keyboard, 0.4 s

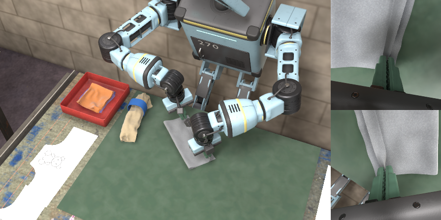R 29 1278 1077, 19 98 2, -91 19 -38, 2. L 116 1280 887, 15 98 13, 90 -19 39, 2. Base. Camera 2158, -3 75 66, 100 3 0

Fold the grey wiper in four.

R> a5 f4 s2 x2 L> a5 f4 s2 z2
